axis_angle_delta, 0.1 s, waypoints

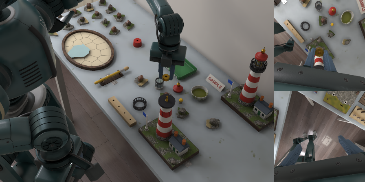R 347 -332 1176, 0 0 -100, 0 -100 0, 110. L 458 200 1033, 0 0 -100, 100 5 0, 24. Base. Camera 583 -626 1850, -18 66 -73, 97 26 -1

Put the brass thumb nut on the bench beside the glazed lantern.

right position: 0.0 0.0 0.0
left position: -2.3 8.7 -6.0; rotation: 0.05 0.03 -1.00 7.4; gripper: 1.5
base: 0.0 0.0 0.0
